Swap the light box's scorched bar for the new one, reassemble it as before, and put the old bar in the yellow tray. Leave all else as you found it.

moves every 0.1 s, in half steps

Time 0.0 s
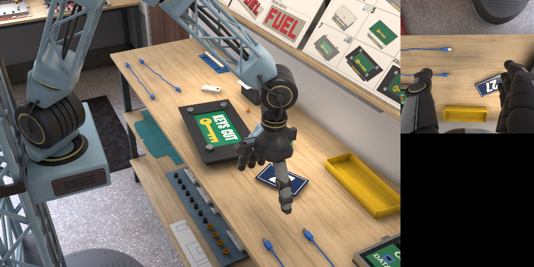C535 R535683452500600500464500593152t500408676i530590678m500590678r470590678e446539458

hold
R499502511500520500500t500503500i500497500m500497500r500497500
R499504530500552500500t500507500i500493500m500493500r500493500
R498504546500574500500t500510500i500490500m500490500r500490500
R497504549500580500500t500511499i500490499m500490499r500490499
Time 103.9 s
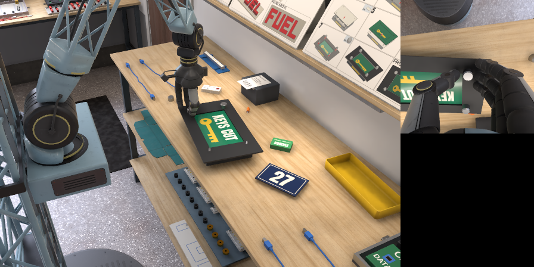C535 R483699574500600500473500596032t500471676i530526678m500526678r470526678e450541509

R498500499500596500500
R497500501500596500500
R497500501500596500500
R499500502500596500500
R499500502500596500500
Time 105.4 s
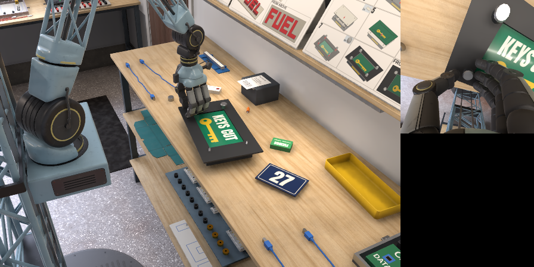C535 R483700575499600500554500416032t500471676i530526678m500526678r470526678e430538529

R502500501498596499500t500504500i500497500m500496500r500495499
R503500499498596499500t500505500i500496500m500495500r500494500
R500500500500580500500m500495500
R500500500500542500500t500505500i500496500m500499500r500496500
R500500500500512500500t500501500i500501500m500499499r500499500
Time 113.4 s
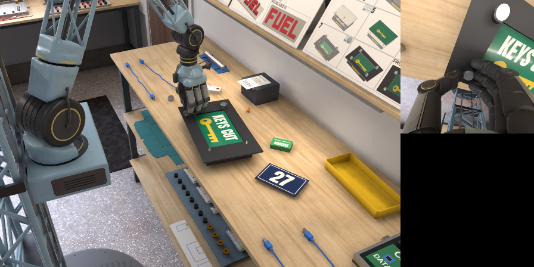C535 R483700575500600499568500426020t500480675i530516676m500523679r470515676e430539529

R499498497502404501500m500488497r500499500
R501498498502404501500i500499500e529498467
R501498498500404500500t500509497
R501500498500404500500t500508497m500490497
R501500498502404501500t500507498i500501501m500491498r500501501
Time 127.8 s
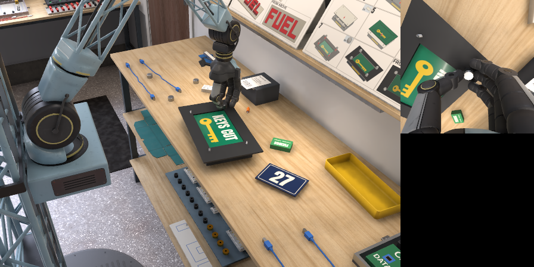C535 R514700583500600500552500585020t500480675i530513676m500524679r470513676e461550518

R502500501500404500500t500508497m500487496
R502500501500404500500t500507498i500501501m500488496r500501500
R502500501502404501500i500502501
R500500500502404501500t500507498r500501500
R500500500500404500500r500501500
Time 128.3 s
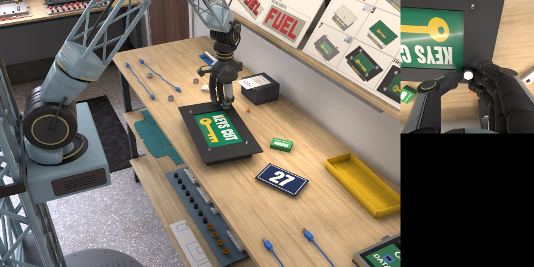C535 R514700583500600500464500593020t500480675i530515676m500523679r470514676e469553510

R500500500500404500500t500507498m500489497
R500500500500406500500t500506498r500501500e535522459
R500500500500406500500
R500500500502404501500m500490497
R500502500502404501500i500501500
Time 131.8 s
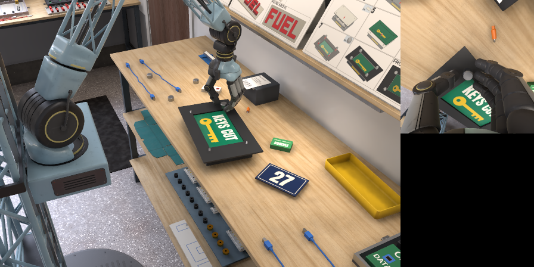C535 R514700584500600500584500446031t500472675i530525678m500526678r470525678e449549534

R500500500500596500500
R502500501500596500500
R503500499500596500500i500499500m500499500r500499500
R502500501500594500500t500504500i500495500m500495500r500496500
R501500498498594499500r500495500
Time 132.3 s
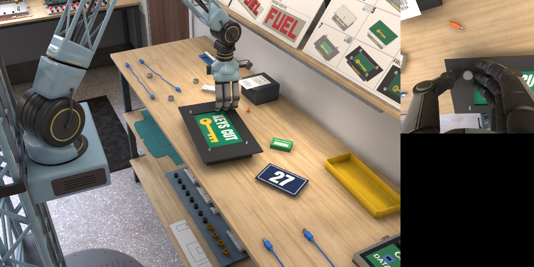C535 R514700584500600500517500401031t500472675i530525678m500526678r470525678e442550542

R501500498498578499500t500504500i500495500m500495500r500495500
R500500500500540500500t500504501i500496500m500500499r500496500
Rt500504500m500501499
R500500500t500502499i500499499m500496499
Rt500507497i500497498m500493498r500497498
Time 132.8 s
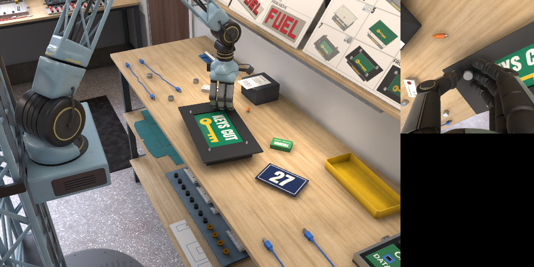C535 R515700584500600500473500404024t500477676i530519678m500524678r470519678e439551546

Rt500512494i500494497m500489497r500494497
R500500500500496500500t500512495i500494498
R500500500500462500500t500511496m500489497r500496499
R498498499500422500500t500509497
R499498497500404500500
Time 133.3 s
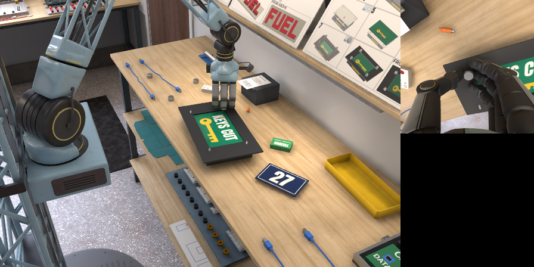C535 R514700584500600500502500400020t500480674i530512675m500524678r470513675e441550543

R499498497500402500500
R498498499500404500500e528494460
R499498497500404500500t500508497
R499498497500404500500
R499498497502404501500
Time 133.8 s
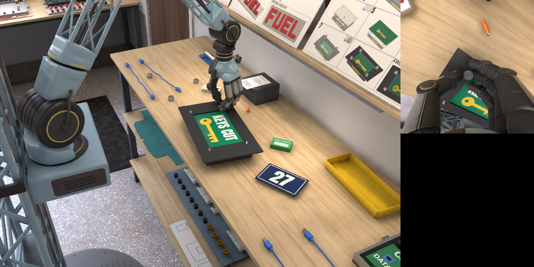C535 R514700584500600499581500441020t500480674i530512675m500523678r470513675e448549534

R499498497502404501500
R501498498501404498500
R501498498501406498500
R501498498500406500500
R501500498500404500500
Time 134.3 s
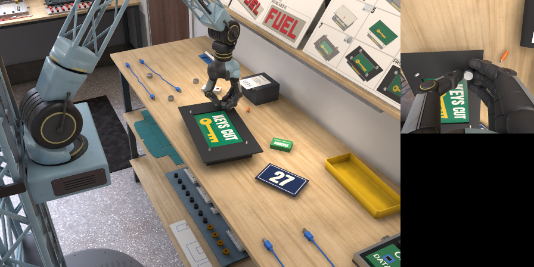C535 R514700583500600500596500527020t500480674i530512675m500523678r470513675e455549526

R501500498500404500500
R501498498500404500500
R503498499500404500500
R503498499500404500500
R502498501500404500500
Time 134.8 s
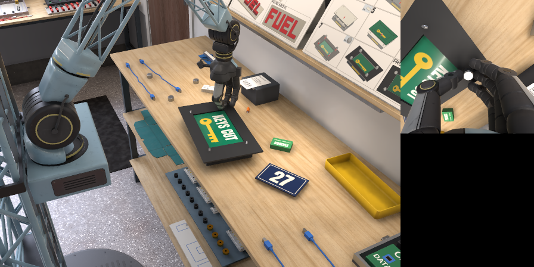C535 R514700583501600500545500589020t500480674i530512675m500523678r470513675e462550517

R500500500499406502500e534512461
R500500500501406503500
R502498501502404501500
R500498500500404500500
R500500500500404500500
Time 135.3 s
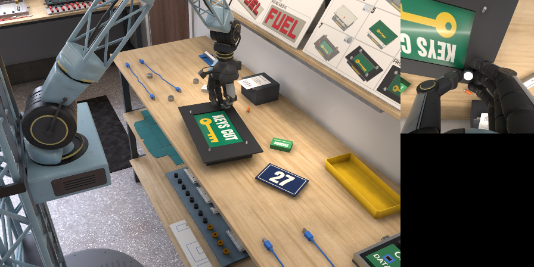C535 R514700583500600500450500586020t500480674i530512675m500523678r470513675e471554508

R500500500500404500500
R500498500500404500500
R499498502500404500500t500507498m500488496
R500500500502404501500
R499498502502406501500
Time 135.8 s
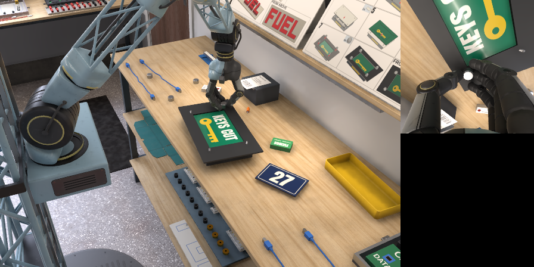C535 R515700583500600500401500513021t500479675i530512675m500523678r470513675e479560498

R500500500500406500500
R499500502500414500500t500506498m500492497
R498498499500452500500t500502499m500498499
R498498499500494500500t500499500m500501500e506506492
R498500499500520500500i500501500r500501500e497498501
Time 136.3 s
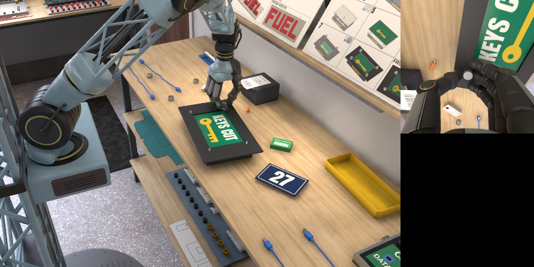C535 R515699584500600500410500457022t500478675i530512675m500524678r470513675e485565493

R501500498500538500500t500499500i500502500m500501500r500502500
R499500497500564500500m500501500
R498500499500586500500t500497500i500504500m500504500r500504500
R498498499499596502500t500495500i500504500r500504500
R498498499500598500500m500502500
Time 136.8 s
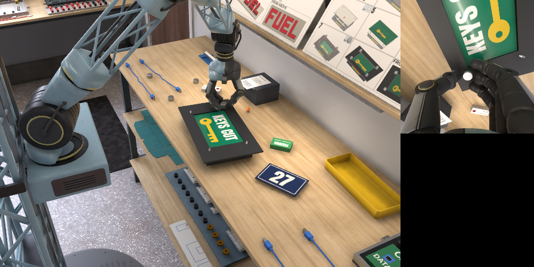C535 R515700583500600500402500521029t500475675i530516675m500527679r470516675e478559499

R499500497500596500500t500498500i500506501r500506501
R498500499500596500500i500507502m500499500r500507502
R500500500500596500500t500499500i500507502
R500498500500596500500i500505502m500499500r500505502
R498498499500596500500t500499501i500503501
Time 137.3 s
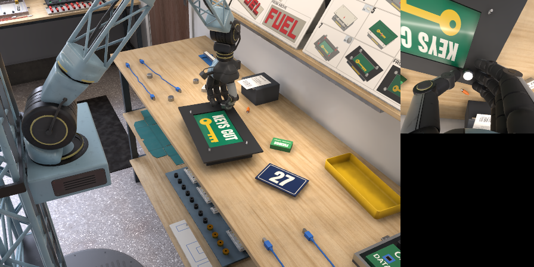C535 R514700583500600500458500591031t500472675i530524677m500527679r470524677e469554509

R498498499500596500500
R497500501499596502500i500501500
R499500502500596500500e477492529
R500500500500596500500i500501500
R498500499500594500500
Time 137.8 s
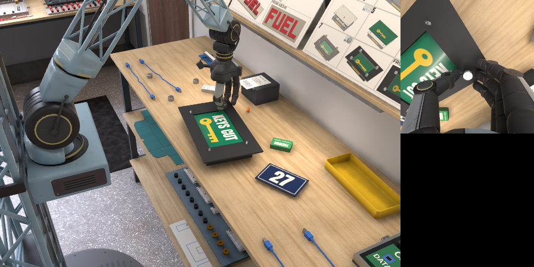C535 R514700583500600500546500589032t500472676i530526678m500527679r470526678e462550517

R499500502500594500500
R499500502500596500500
R499498502500596500500
R499498502500596500500
R501500503500596500500
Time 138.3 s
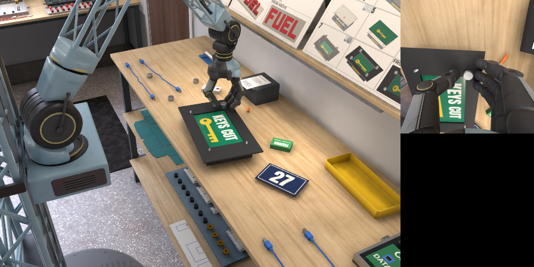C535 R514699584500600500598500518032t500472676i530526678m500527679r470526678e454549526

R502502501499596502500
R500500500499596502500
R500500500498596499500
R500500500498596499500
R502500501500594500500
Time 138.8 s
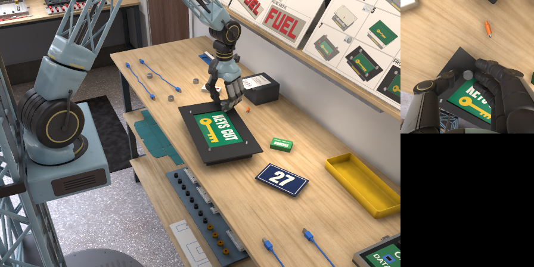C535 R514700584500600500574500432032t500472676i530526678m500527679r470526678e447549535

R502500501500594500500
R500500500500596500500t500501500m500498500r500499500
R500500500500596500500t500505500i500496500m500495500r500496500
R503500499498596499500t500506500i500495500m500494500r500495500
R503500499498580499500t500506500m500494500r500495500
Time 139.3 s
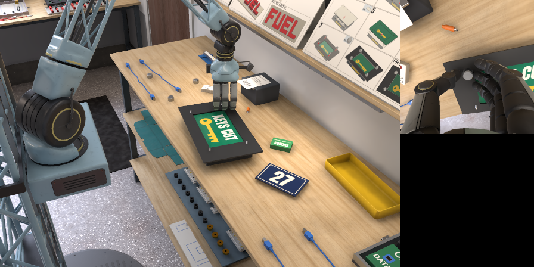C535 R515700584500600500492500400026t500475676i530524678m500524679r470523678e440550544

R499500502500542500500t500504500i500495500m500499499r500496500
R500500500500512500500t500502499i500500499m500497499r500499500
Rt500506497i500498499m500494497r500498498
Rt500510495i500497498m500491497r500496498
R500500500500484500500t500511496i500496499m500491497r500496498e510498489
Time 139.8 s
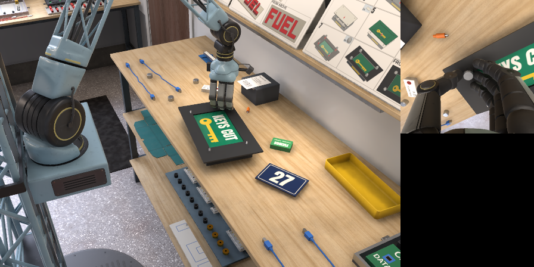C535 R515700584500600500473500404021t500479675i530520677m500523678r470518677e439551546

R498500499500444500500i500496499m500490497r500496499
R498498499500412500500
R499498497500404500500m500489497
R499498497500404500500
R499498497500404500500
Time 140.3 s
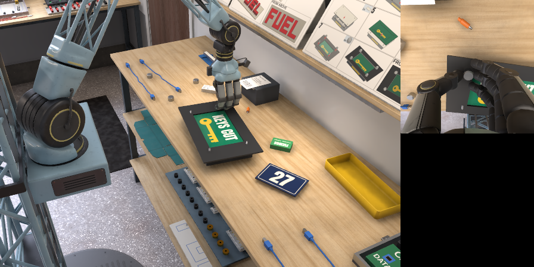C535 R514700584500600500536500407020t500480675i530516676m500523679r470515676e445550539

R499498497500404500500
R499498497502404501500
R501498498502404501500
R501498498500404500500
R501498498500404500500
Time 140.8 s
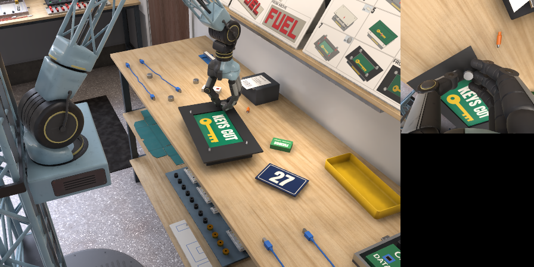C535 R514700584500600499596500471020t500480675i530516676m500523679r470514676e451549530

R501498498502404501500
R501498498502404501500
R501498498500404500500
R501498498500404500500e531504462
R503498499502404501500
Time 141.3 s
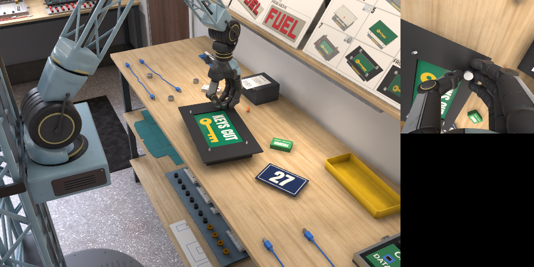C535 R514700583500600499575501566020t500480675i530516676m500524679r470514676e458550521

R503498499502404501500
R500498500500406500500
R500498500500406500500
R502498501502404501500
R502498501502404501500
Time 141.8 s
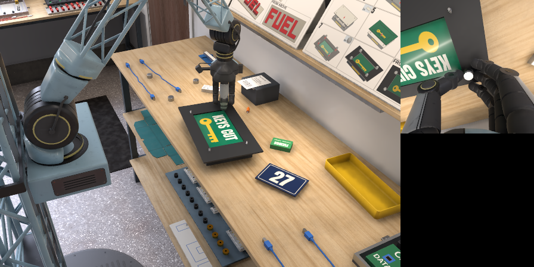C535 R514700583500600500495500600020t500480675i530516676m500523679r470514676e466552512

R500498500500404500500
R499498502500404500500
R499498502500404500500
R500500500500404500500
R499500502500404500500
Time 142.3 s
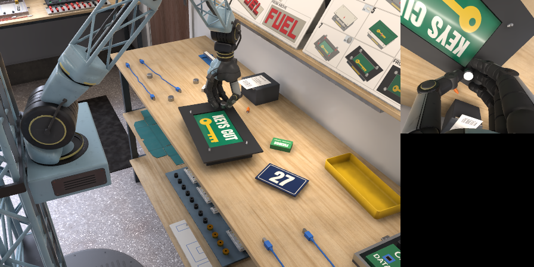C535 R515700583500600499418500557020t500480675i530516676m500523679r470514676e475556503

R499498502502406501500e535526459
R497498501502406501500
R498498499500404500500
R497500501500404500500
R498500499500428500500t500505498m500494498
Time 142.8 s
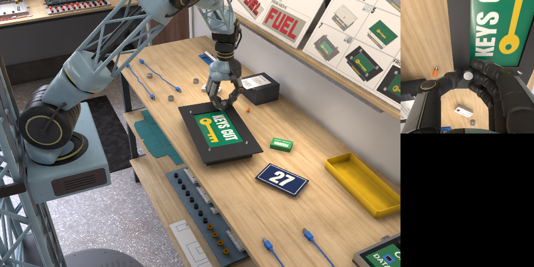C535 R515699584500600500402500479020t500480675i530516676m500523679r470514676e484564494

Rt500501500m500500501
R498500499500506500500t500499500i500501500m500501500r500501500
R499500497500528500500
R499500497500550500500t500499499i500502500m500501499r500502500
R498500499499576502500i500502500r500502500
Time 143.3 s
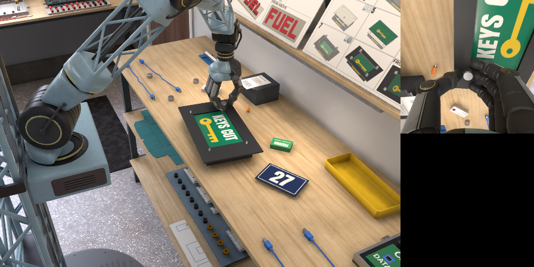C535 R515700583500600500403500476024t500477676i530517676m500525679r470515676e483563495

R498498499499592502500t500496500i500505500m500504500r500505500e473476529
R499498497500596500500t500495500i500504500
R499500497500596500500m500502500
R498500499500596500500i500503501r500504501
R498500499500596500500i500503501m500499499r500505501
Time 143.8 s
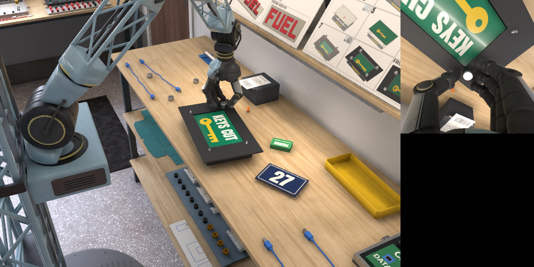C535 R515700583500600500416500554032t500473675i530521676m500528679r470520676e474556503

R498498499500596500500i500504502r500505502
R498498499499596502500m500499499
R500500500499596502500m500499500r500502501
R500500500498596499500i500501500
R497500501498596499500i500501500r500501500
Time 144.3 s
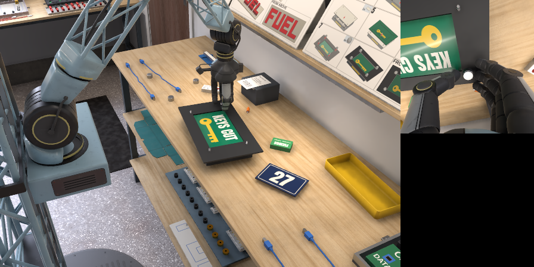C535 R514700583500600500491500600031t500472675i530525678m500526678r470525678e466552513

R497498501500596500500
R498498499500594500500e476492526
R498500499500594500500t500500501
R499502502500596500500
R498500504500596500500
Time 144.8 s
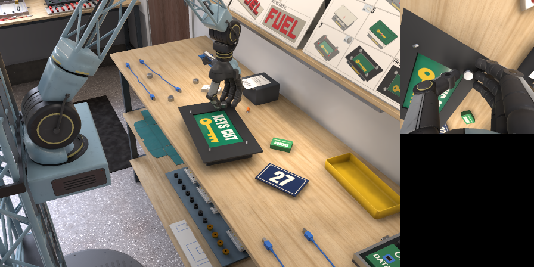C535 R514700583500600500579500561031t500472676i530526678m500526678r470526678e458549522

R499498502500596500500
R502498501500596500500
R502500501500596500500
R501502503500596500500
R499500502500596500500
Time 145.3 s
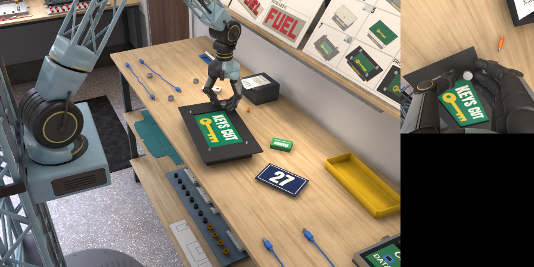C535 R514699584500600500597500474031t500472676i530526678m500526678r470526678e451549530

R500500500500596500500
R500500500499594502500
R502500501499594502500
R502500501498596499500
R500500500498596499500t500503500i500498500m500498500r500498500
